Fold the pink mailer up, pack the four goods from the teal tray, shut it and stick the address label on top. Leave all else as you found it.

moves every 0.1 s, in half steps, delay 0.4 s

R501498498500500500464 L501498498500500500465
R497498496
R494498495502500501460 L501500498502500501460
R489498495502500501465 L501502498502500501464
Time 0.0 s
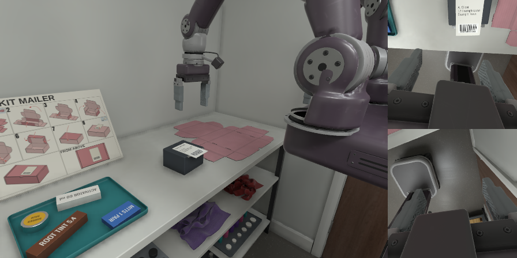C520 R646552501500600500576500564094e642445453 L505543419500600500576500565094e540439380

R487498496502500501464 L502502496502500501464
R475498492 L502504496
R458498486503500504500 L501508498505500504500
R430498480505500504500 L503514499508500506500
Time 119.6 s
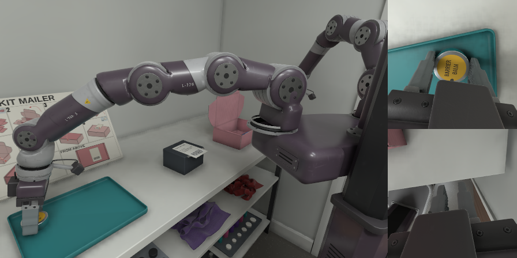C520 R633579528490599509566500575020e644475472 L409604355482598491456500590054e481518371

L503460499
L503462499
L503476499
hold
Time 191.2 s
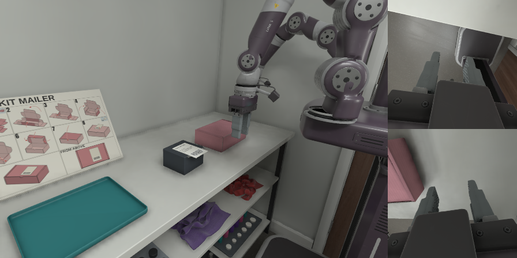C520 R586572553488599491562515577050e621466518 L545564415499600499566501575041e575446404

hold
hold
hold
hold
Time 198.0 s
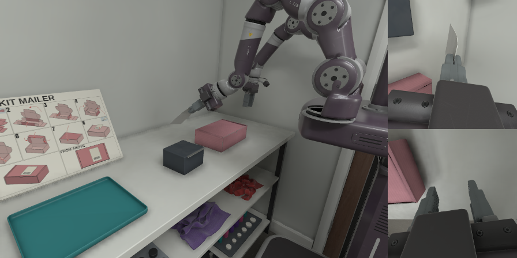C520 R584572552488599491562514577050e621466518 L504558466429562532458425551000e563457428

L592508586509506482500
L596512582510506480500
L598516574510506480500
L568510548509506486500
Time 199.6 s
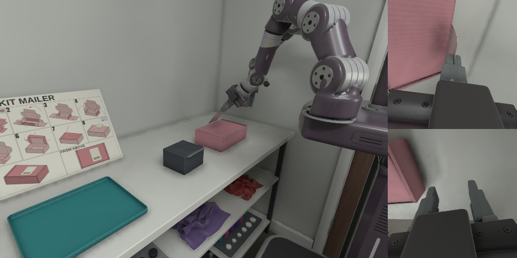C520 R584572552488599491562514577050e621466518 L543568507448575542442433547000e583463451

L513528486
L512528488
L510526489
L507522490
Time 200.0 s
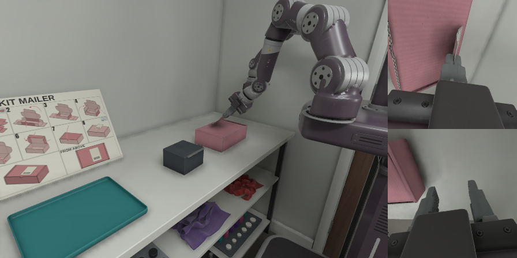C520 R584572552488599491562514577050e621466518 L546575504448574543442433547000e584467453

L506518492500500500516
hold
L502502496
L501498498
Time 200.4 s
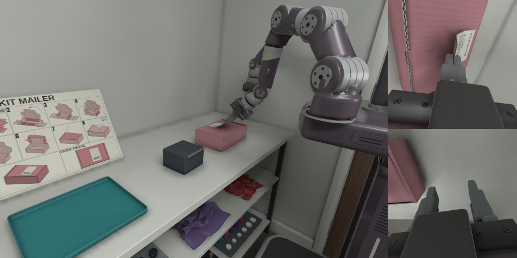C520 R584572552488599491562514577050e621466518 L548581502448574542442433547000e584472456

L502498496
L516500485
L529500476
Re499504502 L530490475e517488502
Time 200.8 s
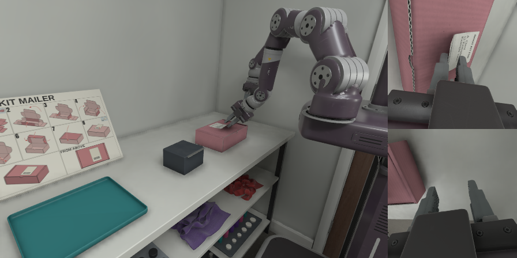C520 R584572552488599491562514577050e621466518 L549583501448574542442433547016e585474457

L525484476
L513488486
hold
hold
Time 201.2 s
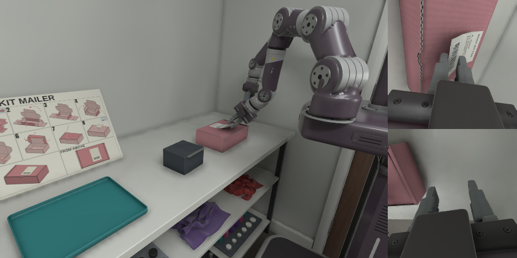C520 R584572552488599491562514577050e621466518 L553583498448574542442433547016e587474456

hold
hold
L487508509500500500484
L474520521
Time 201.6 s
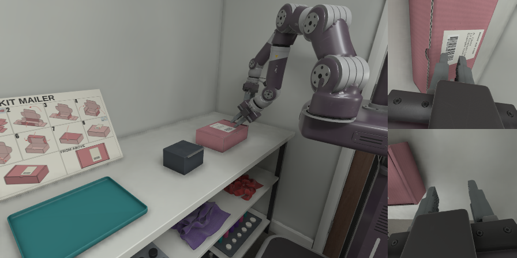C520 R584572552488599491562514577050e621466518 L556581496448574542442433547016e589471456

L475524519
L482522514
L491516505
L499514497
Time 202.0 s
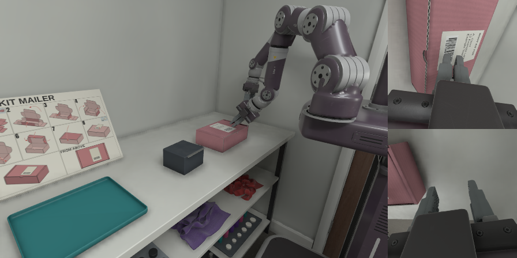C520 R584572552488599491562514577050e621466518 L554583498448574542442433547000e588472457

hold
hold
hold
L496494500
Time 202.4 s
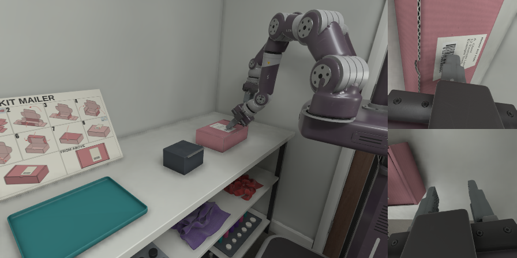C520 R584572552488599491562514577050e621466518 L550587501448574542442433547000e585477459

L488484507
L471484524
L461494530
L471508519
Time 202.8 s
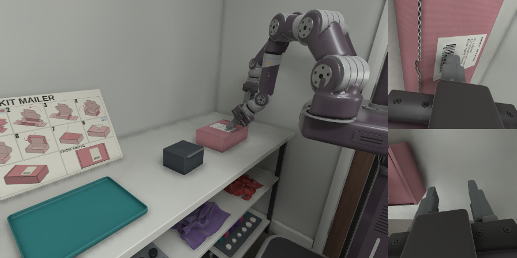C520 R584572552488599491562514577050e621466518 L550587501448574543443433547000e585478459

L488514507
L500510500
hold
hold
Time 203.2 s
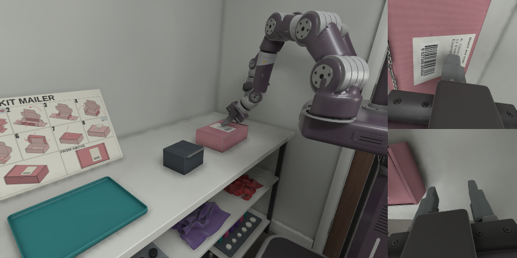C520 R584572552488599491562514577050e621466518 L543586506448574542442433547000e581477459

L501504498
L496492503
L487482509
L472486522
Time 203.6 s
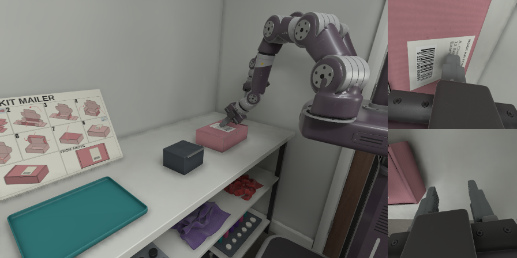C520 R584572552488599491562514577050e621466518 L543587507448574543443433547000e580479460

L462496528
L473508520
L490514506
L498508499
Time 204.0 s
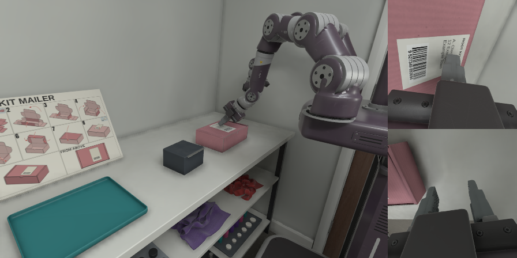C520 R584572552488599491562514577050e621466518 L540585509448574542442433547000e579478459

hold
hold
L502502496
L502486496
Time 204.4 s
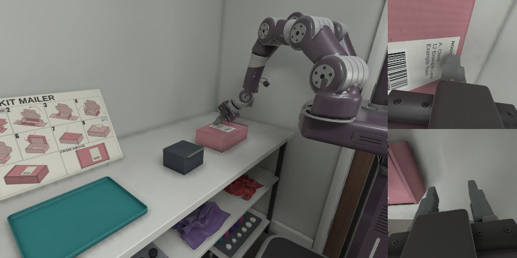C520 R584572552488599491562514577050e621466518 L535587513448574542442433547000e576481461

L503464495500500500519
L505444489
L512434479500500500540
L518430471500500500525
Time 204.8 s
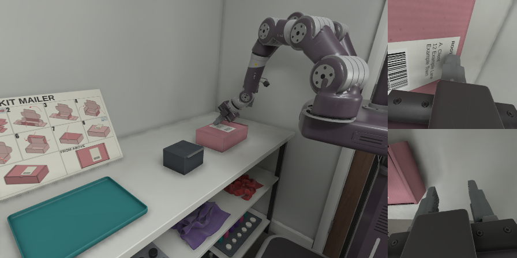C520 R584572552488599491562514577050e621466518 L536587513448574542442433547000e576481461

L521426466500500500529
L526422459
L531418455500500500525
L532416451
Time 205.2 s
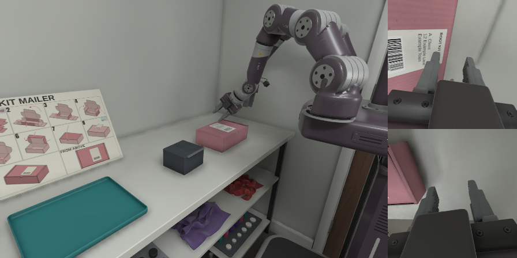C520 R584572552488599491562514577050e621466518 L537574510448574543443433547044e578472456

L531420450
L520452468
L506484487
hold
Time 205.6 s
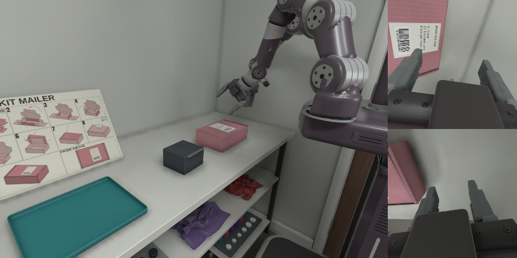C520 R584572552488599491562514577050e621466518 L543557502448574543443432547094e584456445

hold
hold
hold
hold
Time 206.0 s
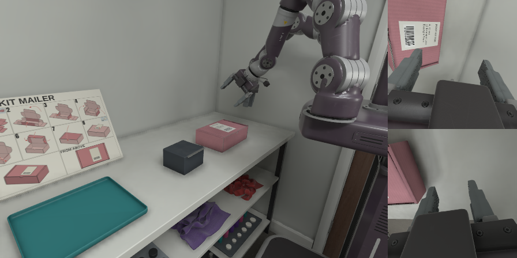C520 R584572552488599491562514577050e621466518 L547548496448574543443433547094e588447435

hold
L501498498
hold
hold
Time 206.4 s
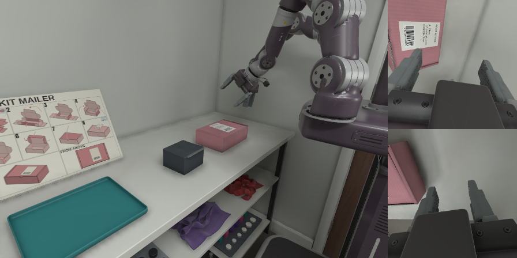C520 R584572552488599491562514577050e621466518 L547548496448574543443433547094e588447436

hold
hold
hold
hold
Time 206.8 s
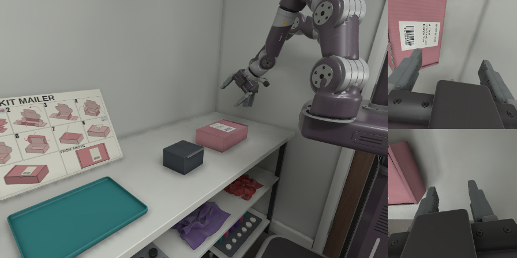C520 R584572552488599491562514577050e621466518 L547548496448574543443433547094e589447436

hold
hold
hold
hold
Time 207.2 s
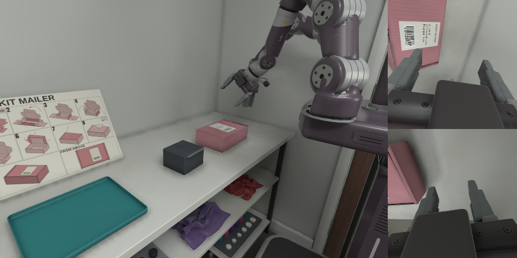C520 R584572552488599491562514577050e621466518 L547548496448574543443433547094e589447436

done
